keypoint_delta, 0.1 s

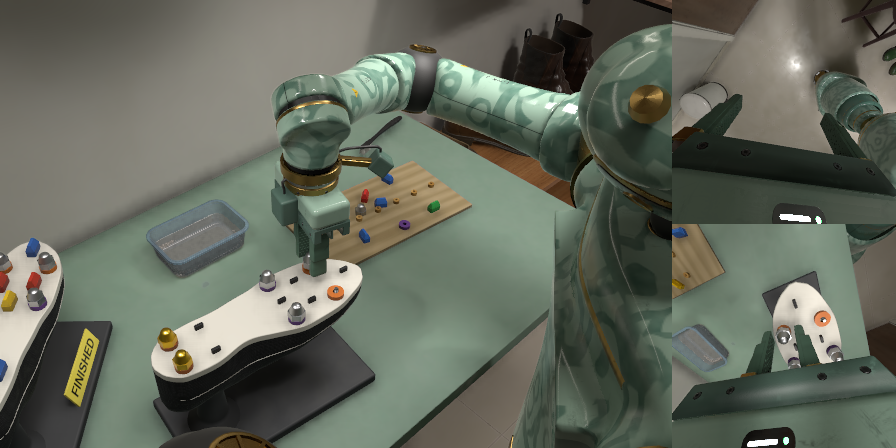R -19 600 627, 0 100 -1, 46 -1 -89, 30. L 42 487 -128, 0 100 0, 23 0 97, 110. Base. Camera 787, 1 66 75, 100 -2 0

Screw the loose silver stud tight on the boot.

R500500500495500497504500503 L500500500 B500500500
